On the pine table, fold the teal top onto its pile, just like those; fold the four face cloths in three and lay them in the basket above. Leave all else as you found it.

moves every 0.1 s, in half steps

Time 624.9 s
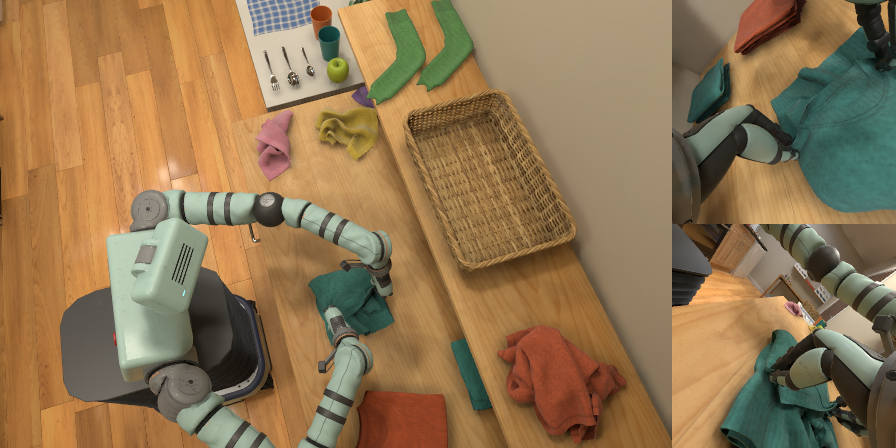C568 R485825314490595529470470590000t513531605i518541605m505539606e462792219 L517825334486597521448475582000t513469606i519458605m506459606e446781375

R496490505 L494488504
R495482506498500499500 L493482506499502497500
R496478509496500498500 L490478507497504497500
R495476511496500498500 L491476509496502498500
R493474510496500498500 L491474509496502498500
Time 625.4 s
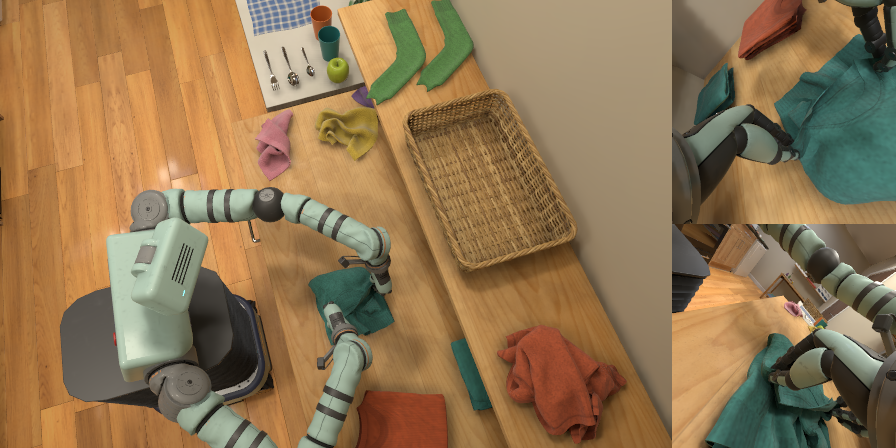C568 R485822316491596527470472591000t513531605i518541605m505539606e463790220 L516821335487597520449477583000t513469606i519458605m506459606e446780378

R494474508496500498500 L491474509496504498500
R495478506 L492476507496502498500
R495480506498500499500 L493480506496502498500
L494488504
hold
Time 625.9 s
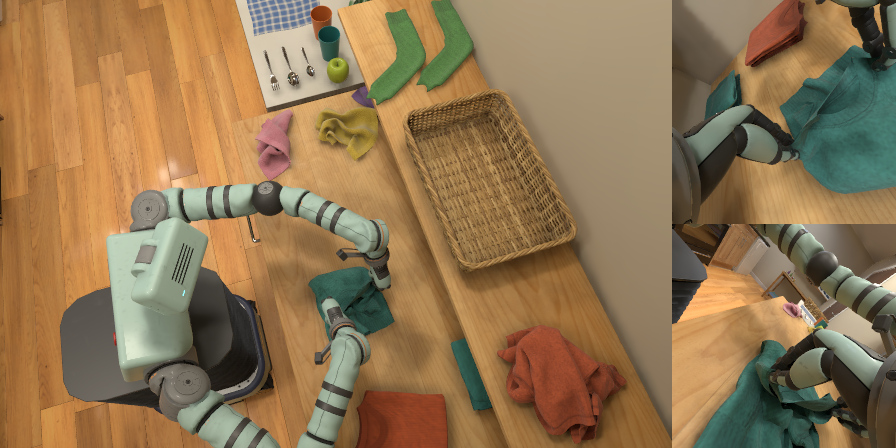C568 R484817317492597525470474592000t513531605i518541605m505539606e464787221 L516816336489598517451480585000t513469606i519458606m506459606e446778382

hold
hold
L495496502
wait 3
R496484509498500499500 L495486506498500499500
R492470516496500498500 L492474512496502498500
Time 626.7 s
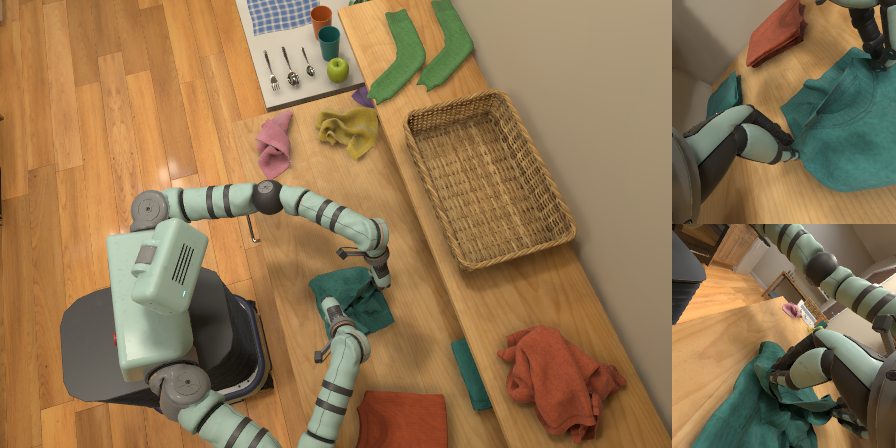C568 R484815318492597524470475592000t513531605i518541605m505539606e465787222 L515815337489598516451481585000t513469606i519458606m506459606e446778382

R491466520495500497500 L490470517497502497500
R490466522 L487470518497502497500
R489466524496500500500 L487470518495504497500
R489466524494500499500 L490470517495504497500
R490466526495500497500e515476529 L490470522495504497500
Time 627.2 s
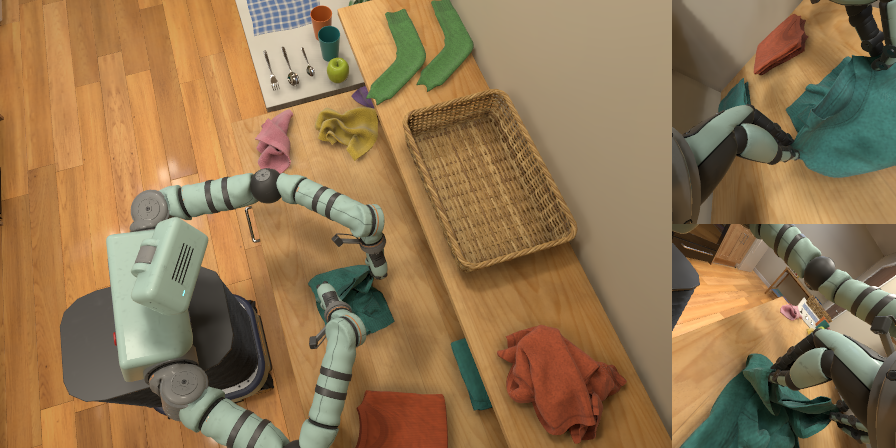C568 R482807324493598519469480593000t513531605i518541605m505539606e468782228 L514807341493599513453485587000t513469606i519458606m506459606e445776389

R488468530495500497500 L487472523495504497500e494488523
R488472532495500497500 L486476525495502497500e493490525
R487476534495500497500 L486476526495502497500
R484482535495500497500 L485484528495504497500
R485488537493502497500 L486486531493504497500
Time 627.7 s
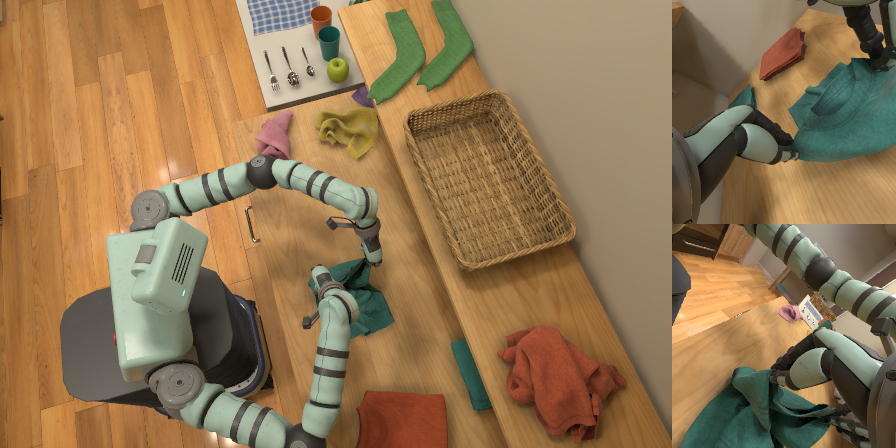C568 R479801333495599513469486594000t513531605i518541605m505539606e472776236 L511802348496600508455491589000t513469606i519458606m506459606e442774398

R483492541493502497500 L485490533493504497500
R483492543493502497500 L482492534493504497500
R481494546491502496500 L481494537493504497500
R480496548491504496500 L480494539493504497500
R480494548491504496500 L481494542492504498500
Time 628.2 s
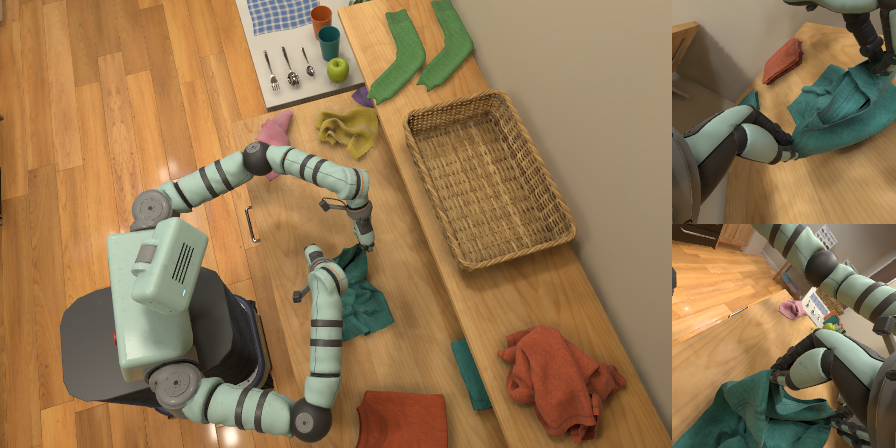C568 R475800345498600505471495596000t513531605i518541605m505539606e475771249 L507801358500600501459499591000t513469606i519458606m506459606e438777410

R480496548490502498500 L482494540490504498500
R481498546490502498500 L482498540491504496500
R482500544493502497500 L482502538493502497500
R483508541493500497500 L483506536493502497500
R484516539491500496500 L483514536493502497500
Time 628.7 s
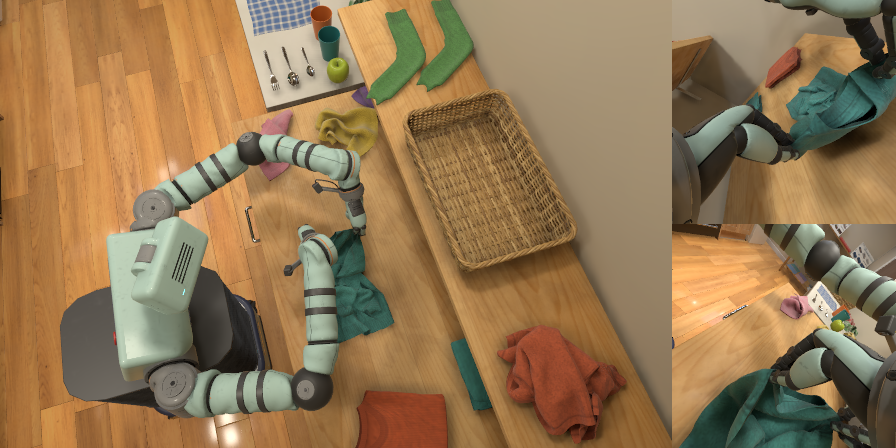C568 R470802358501600496472504596000t513531605i518541605m505539606e476767264 L503802368503600493461508592000t513469606i519458606m506459606e432782421

R484522539491500496500 L484522535490502498500
R482526538493500497500 L484526535490502498500
R484528535495500497500 L485528533493500497500
R486530531493500497500 L487528529493500497500
R487530529493500497500 L487526527493502497500
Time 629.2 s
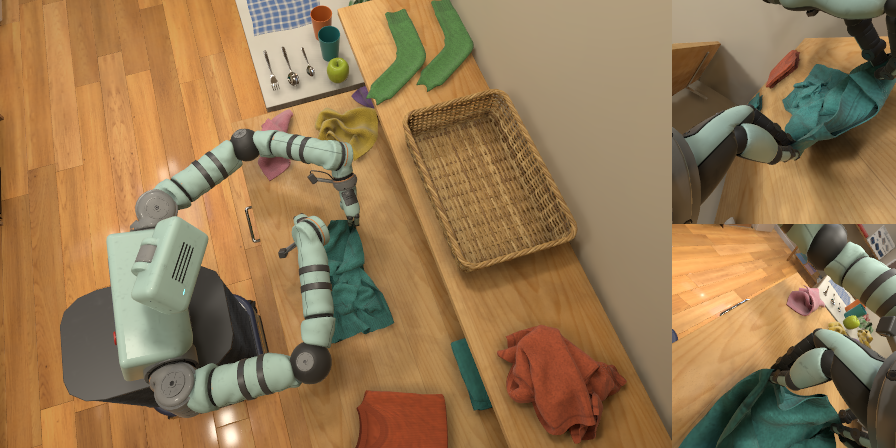C568 R467810367503599487472513595000t513532605i518541605m506539606e475768277 L500810378506599485462517591000t513469606i519458605m506459606e425790429

R487526527495500497500e493506539 L487524527495502497500
R488526525495500497500 L488526525494500499500
R490526522493500497500 L490526522494500499500
R491526520495500497500 L491526520495500497500e484518510
R492524518495500497500 L489526519
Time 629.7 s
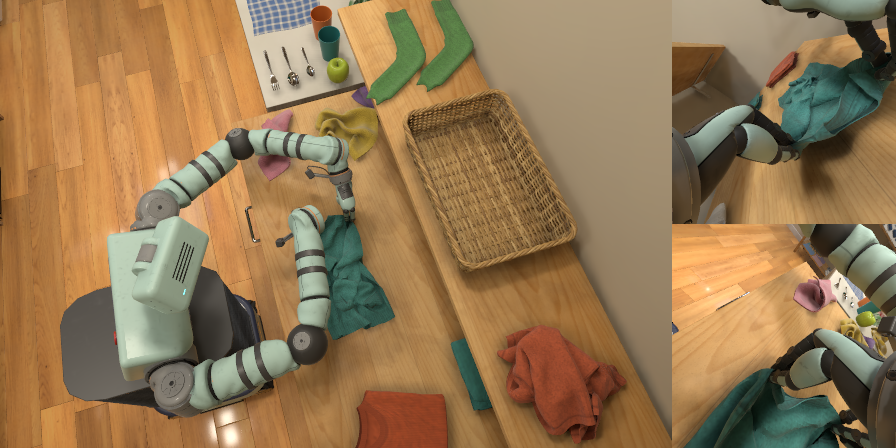C568 R465819374505598481473519594000t513532605i518541605m506539606e473770287 L497818385508597479463523590000t513469606i519458605m506459606e419796433

R491524516495500497500 L490526517496500498500
R491524516496500498500 L492524516496500498500
R493524515496500498500 L493524515496500498500
R495522511496500498500 L495520511496500498500
R496512505 L495512506
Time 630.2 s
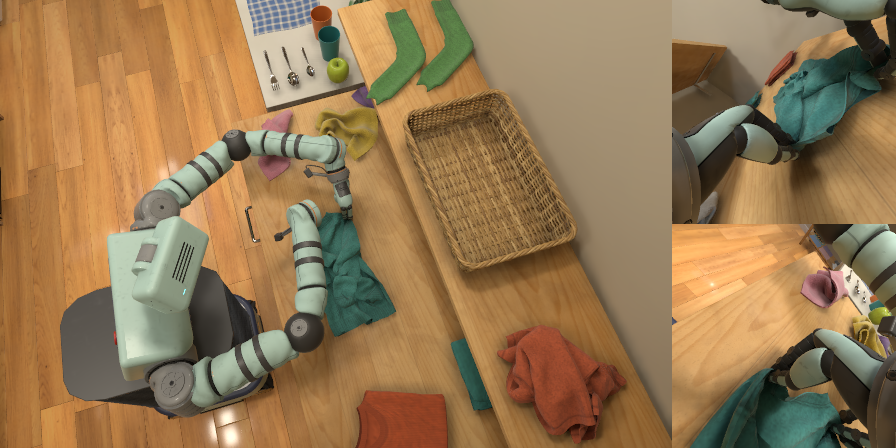C568 R463826379506597477473524593000t513532605i518541605m506539606e471773294 L496826389509596475463526589000t513469606i519458605m506459606e415801435

hold
hold
hold
R498498499498500499500
L499496497
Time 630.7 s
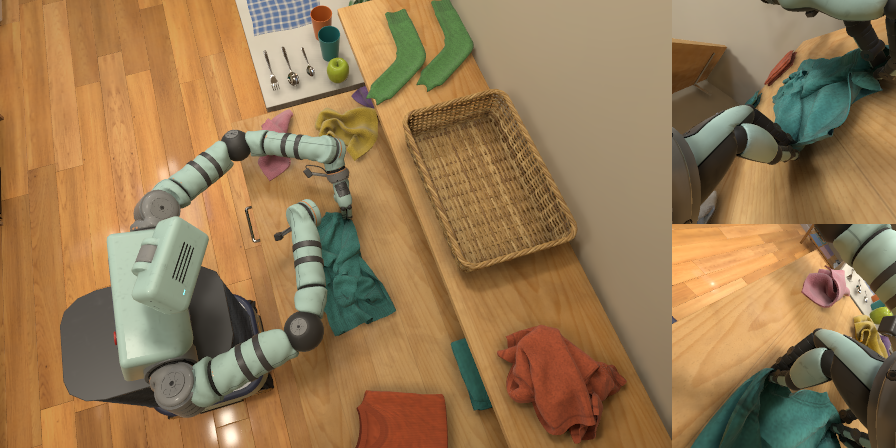C568 R463826379507597476473525593000t513532605i518541605m506540606e470773295 L496826389509596475463526589000t513469606i519458605m506459606e415802436

L500496496
L503496495
L503496495
L500496496
hold
R497496497
hold
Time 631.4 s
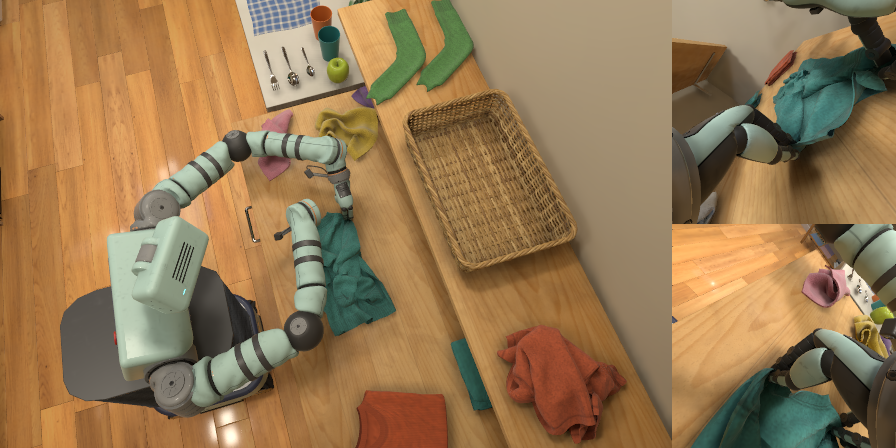C568 R463826379507597476473525593000t513532605i518541605m506540606e470773295 L496826388509596475463526589000t513469606i519458605m506459606e416801435

R497498501 L499500502
R493502506 L498502508
R490506508 L499504513
R489506510 L499504513
R493502506 L498502508
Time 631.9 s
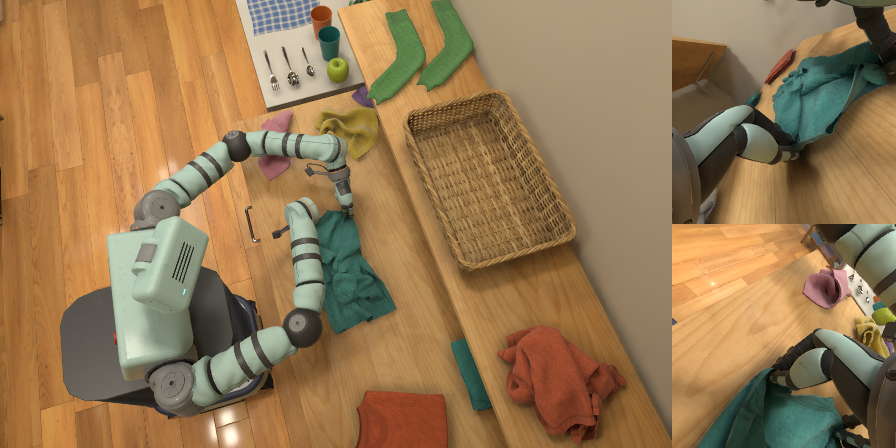C568 R461827381507597476473525593000t513532605i518541605m506539606e469774297 L496827391509596475464526589000t513469606i519458605m506459606e415802435

hold
hold
hold
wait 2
R500498496
hold
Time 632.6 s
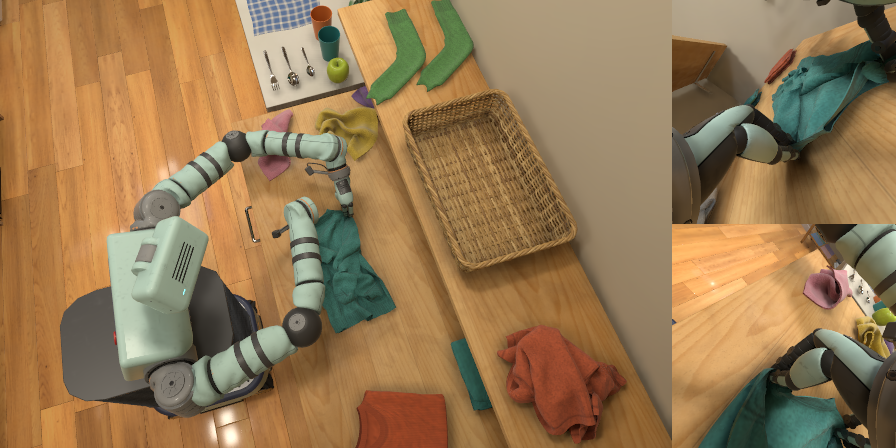C568 R461827381507597476473525593000t513532605i518541605m506539606e469774298 L497827392509596475463526589000t513469606i519458605m506459606e415802435

hold
R498496499 L498496499
R497494501t501519492i498489495m499494496 L497494501t502478491i498512495m498506496
R497494503t500503497i500504500m498507499 L497494503t500494497i499495501m498494499
R497494503t500488499i501518501m499516499 L497494503t500511499i499483501m499485500
R497494501t500484500i501518501m500521500 L497494503t500516499i499479501m500480500
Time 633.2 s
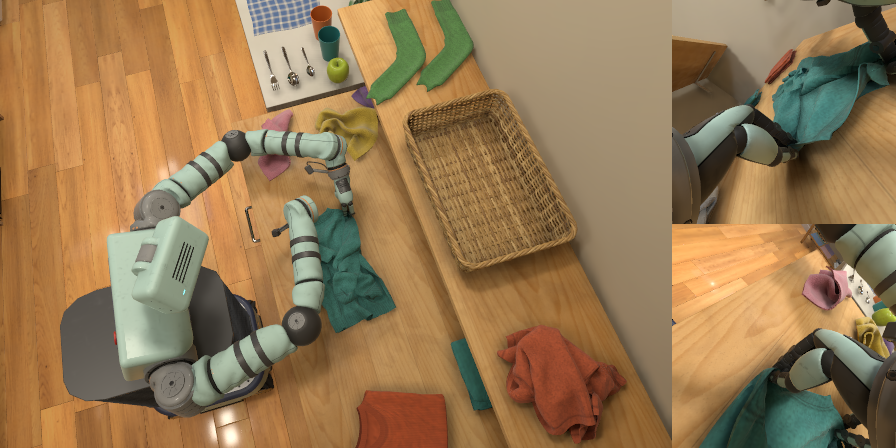C568 R461827382507597476473525593003t513531604i517547606m504546605e469774298 L496827392509596475463526589003t513469605i519453607m504453605e415802436

R497492501t499483501i501517500m499518500 L497494501t500517500i499480499m500483500
R497492503t500492500i500508499m499510500 L497494501t500509499i499491498m500491499
R497494503t500497500 L497492503t500503500i499498499m500497500
R497494503
R497494501 L496494500
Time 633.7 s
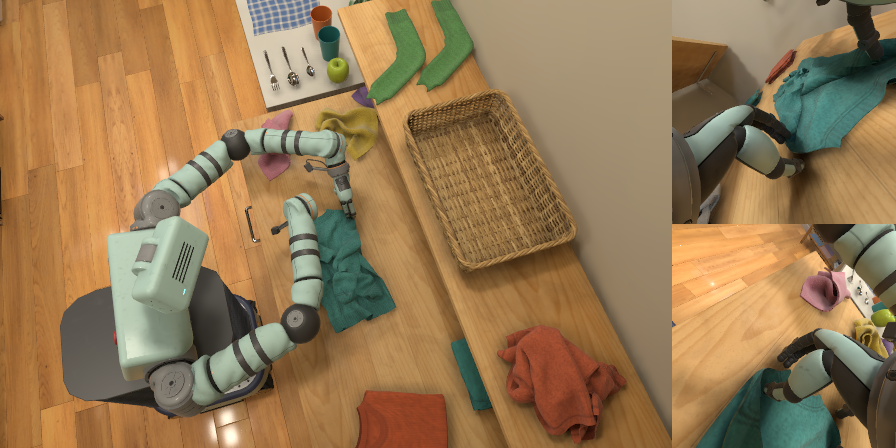C568 R461826383507597476473525593035t513516604i518563605m504563605e468774300 L496826394509596475463526589035t513485605i518437605m504437605e415801436

R497494501 L496494500
R497494501m500499500 L497494501
L497494501
hold
Ri500499500
hold
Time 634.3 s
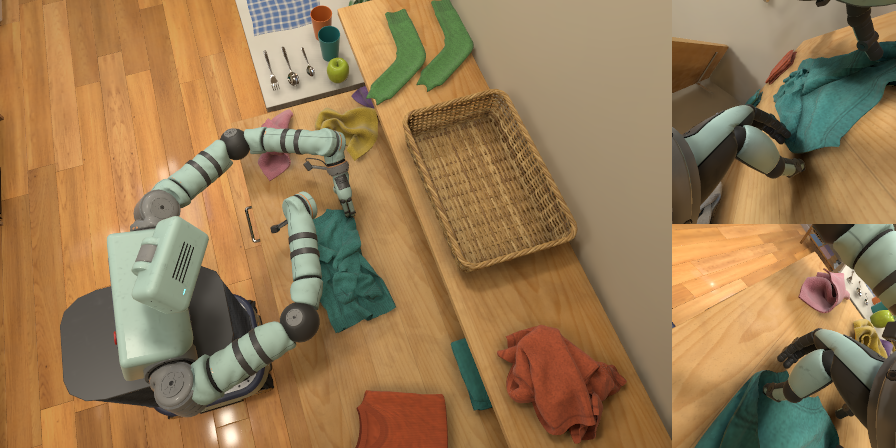C568 R461826384507597476473525593034t513516605i518563605m504562605e468773300 L496825394509596475463526589034t513484605i518437605m504437605e414801436

R497492497502500501500 L499492497
R497470497504502502500 L497474497504496502500
R500450496508504502500 L495454496510492502500
R500446491510504502500 L492446494512490503500
R500454487510506502500 L492448494511490505500
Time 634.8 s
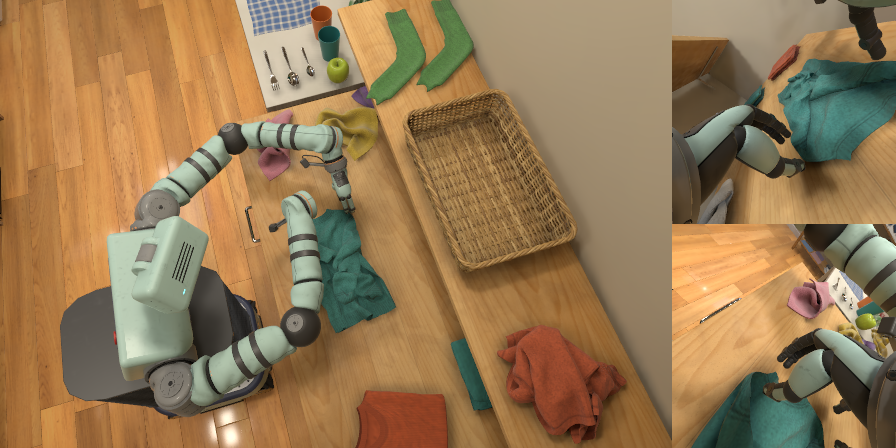C568 R461817383505598481475520595034t513516605i517562605m504562605e469770297 L495818394509598481459521589034t513484605i518437605m504437605e414796438

R504468482508508502500 L491454491508488506500
R511478476508512502500 L490460489509486504500
R515482467508516502500e514488456 L487462485509484504500
R519484454508518502500e516488446 L484462477508482506500
R527484442508522502500e518490433 L480462471506482505500
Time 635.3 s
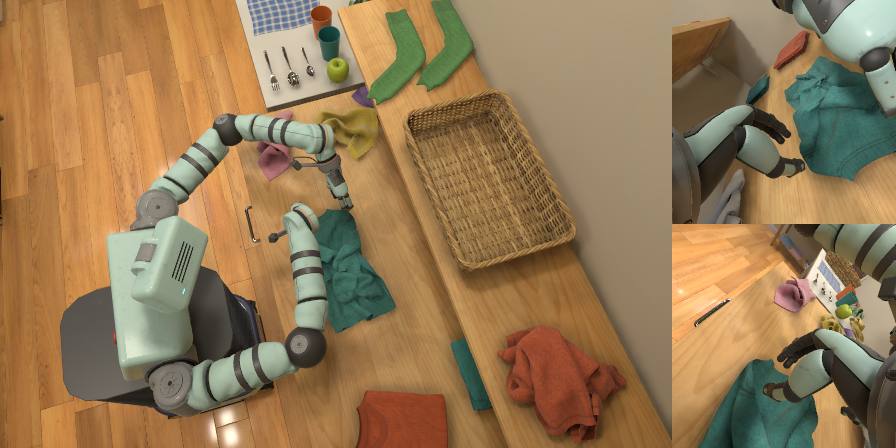C568 R465811375501599489489511599034t513516605i517562605m504562605e472765285 L491807391505600492444510582034t513484605i518437605m504437605e413786439

R535486434508526502500 L479466468506482505500
R540486428508530502500 L480466467506480505500
R540488422506532501500 L479468464506478505500
R541490420506532501500 L480470462505478504500
R543490421505532498500 L482474463505480504500
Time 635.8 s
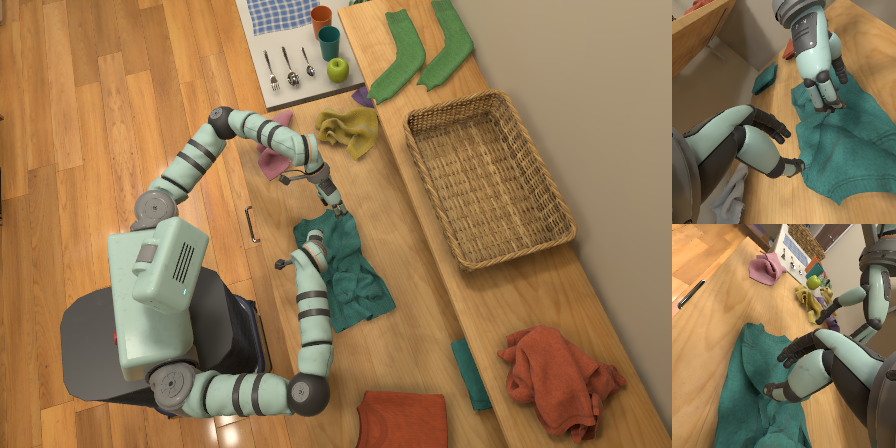C568 R476809354499600497518503598034t513516605i517562605m504562605e474762261 L486799382502600498428503570034t513484605i518437605m504437605e412778439

R545494426505534498500 L485478466503482503500
R544496432504534500500 L487480472501484503500
R540496441503532499500 L489484477501486503500
R537496449503530497500 L492486479500488500500
R535496452503530497500 L493488481500488500500
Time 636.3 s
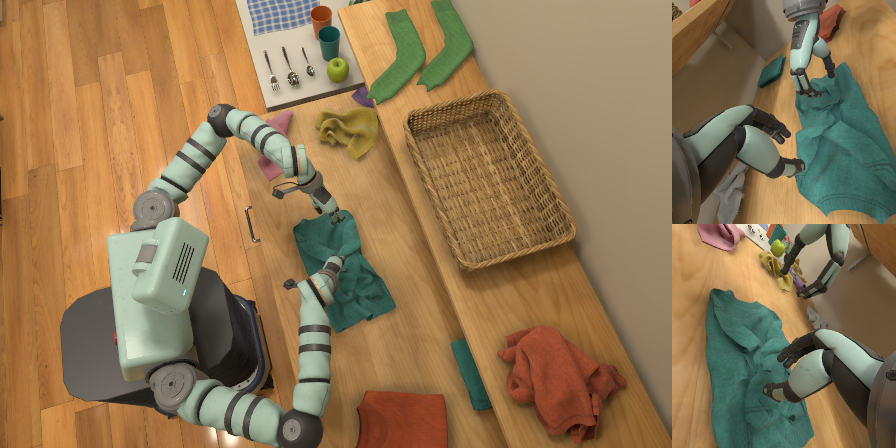C568 R488808338500600502547498588034t513516605i517562605m504562605e471761243 L484795375500600499419501559034t513484605i518437605m504437605e413772438

R536498455503530497500e487492470 L493488481500488500500
R537498458502528496500 L493488481500488500500
R536498459502528496500 L494488484500488500500
R535500461502530496500 L495490487500490500500
R537498462503530497500 L495490487498490499500
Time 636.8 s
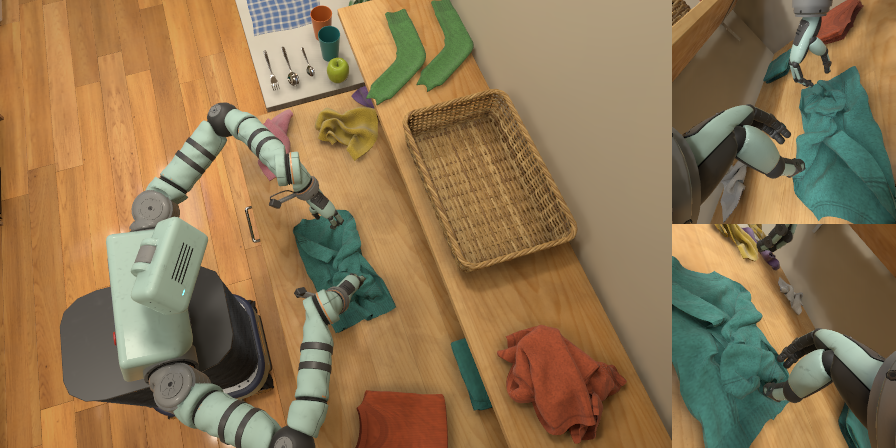C568 R499809327504600504570494571034t513516605i517562605m504562605e467759235 L483793371500600499413501550034t513484605i518437605m504437605e415769436

R537500467501528498500 L495492487500492500500
R534502469501526498500 L495492487500492500500
R533500471502526496500 L496492489500492500500
R534500474502526496500 L496492489500494500500
R532502477501524498500 L498494490500496500500
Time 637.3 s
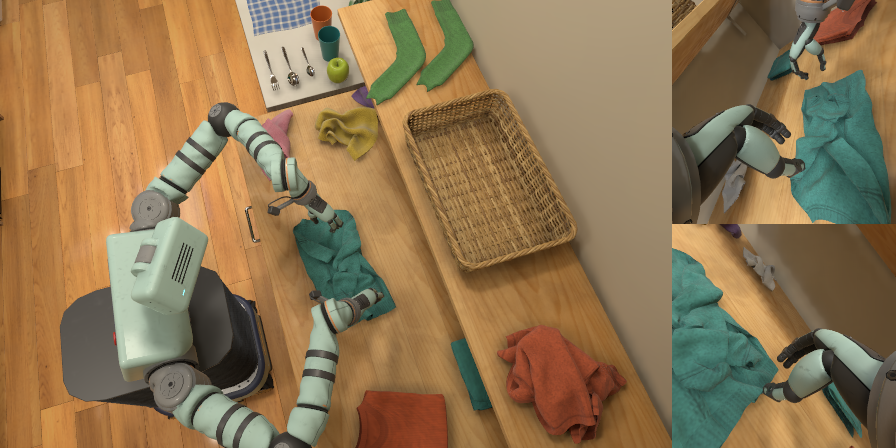C568 R509810318507600505585492552034t513516605i517562605m504562605e466760232 L482791367500600499410500543034t513484605i518437605m504437605e416766434

R530504478501522498500 L497494492500496500500
R529504480499522497500 L498494495500496500500
R527502484498520499500 L498496495500496500500
R526502488500520500500 L498496495
R522504490501518498500 L498496495500498500500
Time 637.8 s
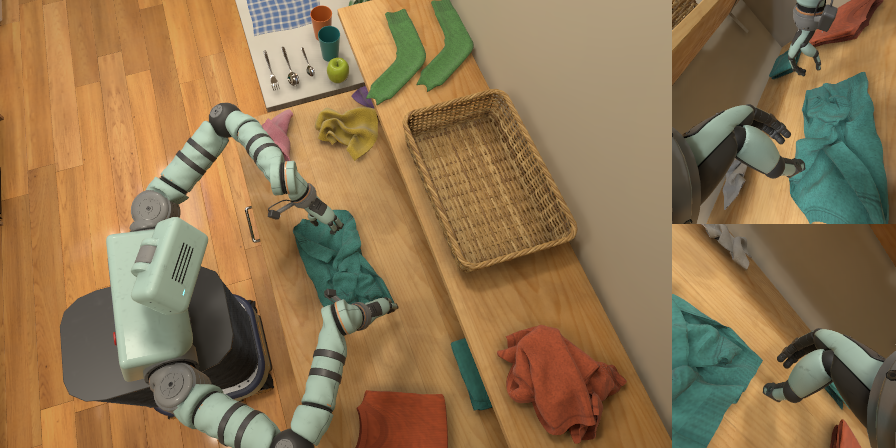C568 R517812314508600503594492534034t513516605i517562605m504562605e467760233 L482791366500600499409500541034t513484605i518437605m504437605e417765433

R512502492
hold
hold
hold
R497496501500502500500
hold
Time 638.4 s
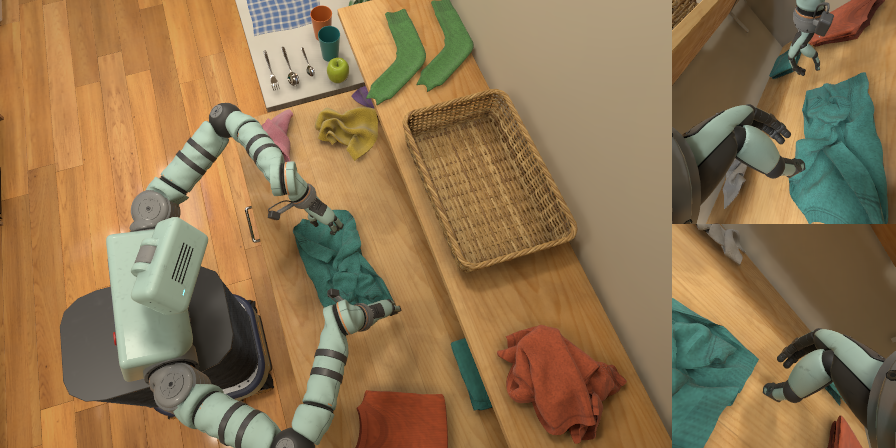C568 R518812313508600503595491531034t513516605i517562605m504562605e467761234 L482791366500600499408500540034t513484605i518437605m504437605e417765433

R498496499500500500500 L497498503
R498496499
hold
hold
B504500500
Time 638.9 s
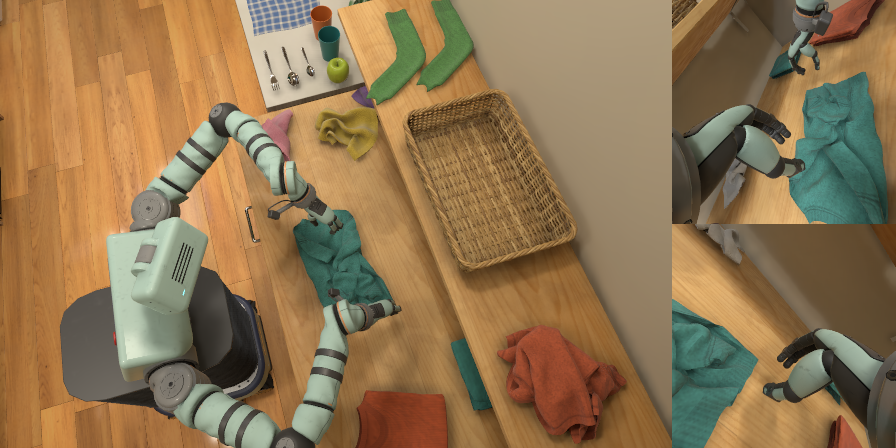C568 R518812313508600503595491531034t513516605i517562605m504562605e467761234 L482791366500600499408500540034t513484605i518437605m504437605e417765433

B514498501
B527497502
B537496502
B539496502
B533496502
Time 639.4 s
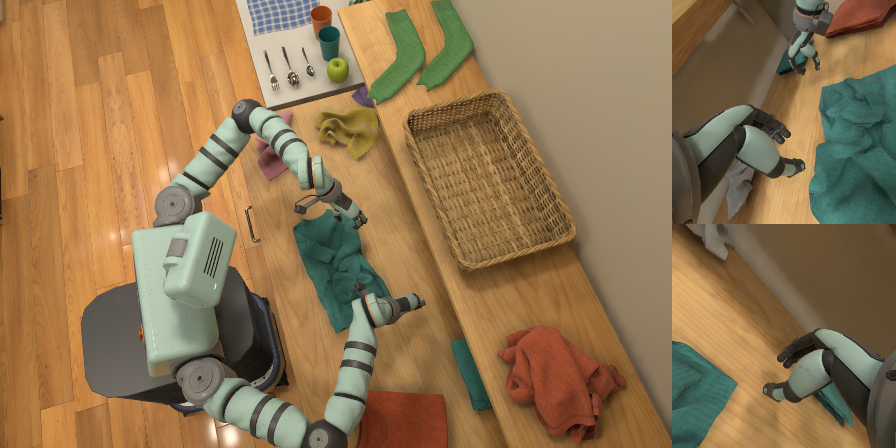C568 R536813318508600503594492532034t513516605i517562605m504562605e483761238 L500792370499600499408499539034t513484605i518437605m504437605e431766436

B521497502
hold
hold
hold
hold
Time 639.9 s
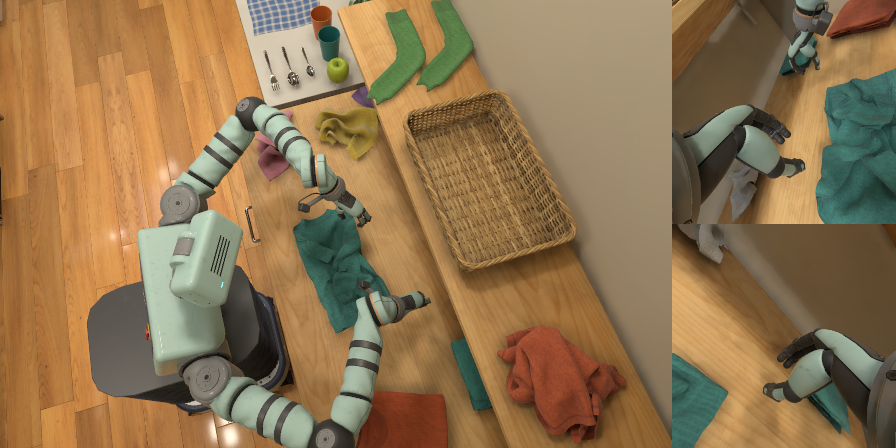C568 R537811318509600503594491532034t513516605i517562605m504562605e488760238 L500790370500600499408501539034t513484605i518437605m504437605e435765437

hold
hold
hold
hold
hold
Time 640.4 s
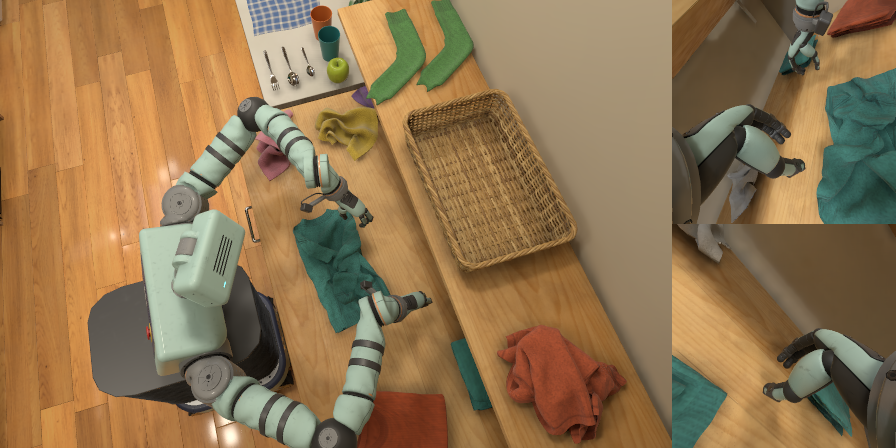C568 R538812318508600503594491532034t513516605i517562605m504562605e488761238 L501791370500600499408500539034t513484605i518437605m504437605e436765437

hold
R501498498500498500500 L497502488500508500500
R503496497500496500500 L492506474500516500500
R504494495500494500500 L489508466500520500500
R503494495500494500500 L488510464500522500500
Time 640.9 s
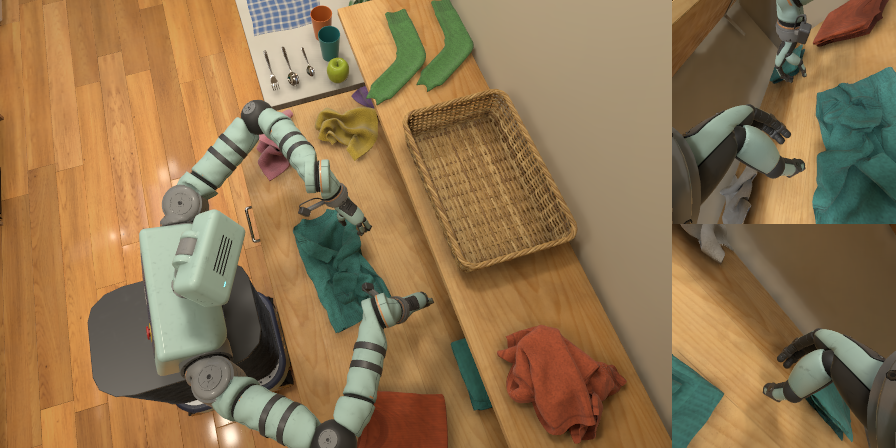C568 R539812317508600503593491535034t513516605i517562605m504562605e488761237 L500793365500600499413500550034t513484605i518437605m504437605e438767436

R503494495500492500500 L489514462500524500500
R505494494500490500500 L488516459500526500500
R506496492500488500500 L489520457500528500500
R504496491500488500500 L490522456500528500500
R503494493500486500500 L488524455498528499500
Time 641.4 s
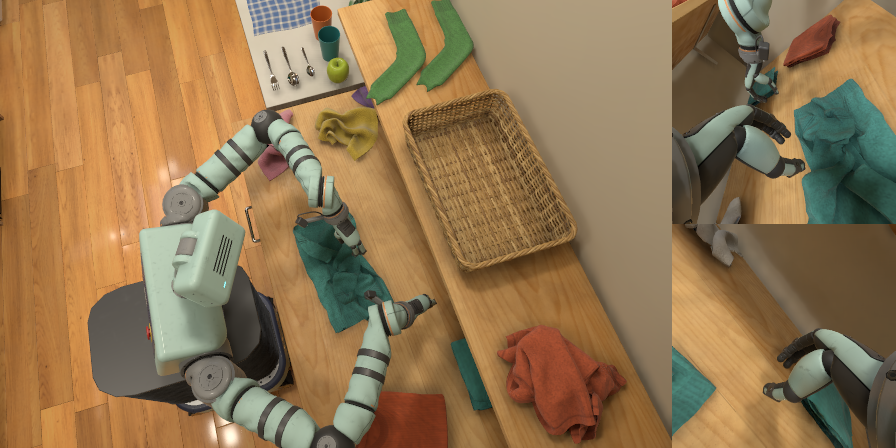C568 R541811315507600504589492545034t513516605i517562605m504562605e487762235 L497799353499600500429500571034t513484605i518437605m504437605e444772431

R502494492501486498500 L488524455498528499500
R502496490500486500500 L490526456500530500500
R501498489500484500500 L489528457500528500500
R500498491500482500500 L491530458500526500500
R500496491500482500500 L492530461500526500500
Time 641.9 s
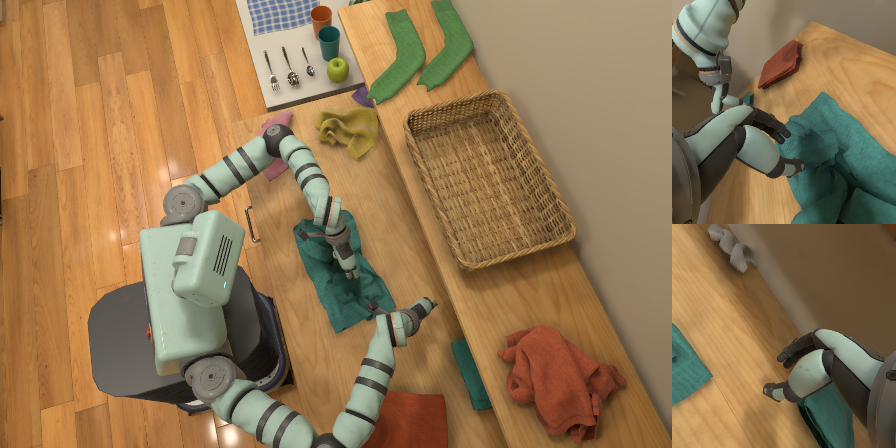C568 R542811313507600505581491558034t513516605i517562605m504562605e485764231 L495807341499600500450500587034t513484605i518437605m504437605e450780425

R501496489500484500500 L491530463500526500500
R500496491500484500500 L492530465500524500500
R502496492500484500500 L492530470500520500500
R502496492500486500500 L494524475498516499500
R499496497501490498500 L495512487498510499500
